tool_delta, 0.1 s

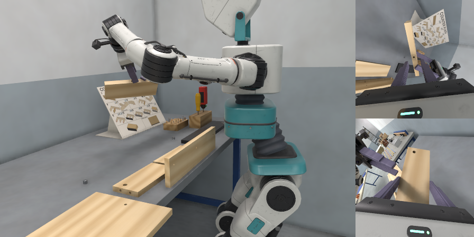R -156 129 1274, -46 55 -70, -22 69 69, 100. L -180 76 1195, 11 67 74, -22 -71 67, 42. Base. Camera 420, -1 21 98, 100 3 0

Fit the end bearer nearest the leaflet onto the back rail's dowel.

R499496498503499500490 L500499500500500500500 B500500500
